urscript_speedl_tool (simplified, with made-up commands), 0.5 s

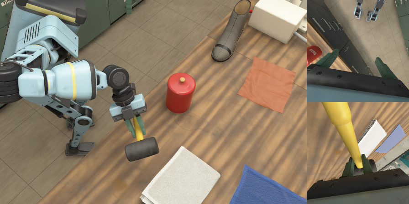R -10 915 501, 36 80 -47, 93 -31 19, 23. L -68 809 1042, 0 100 0, -12 0 99, 110. Camera 1087, 4 83 56, 100 -4 0

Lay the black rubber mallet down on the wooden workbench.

right: speedl(in_tool([-0.006, -0.051, 0.076, 0.64, -0.13, 0.22]), a=5)
right: rq_move(254)
left: speedl(in_tool([0.000, 0.000, 0.000, 0.00, 0.00, 0.00]), a=5)
left: rq_move(0)
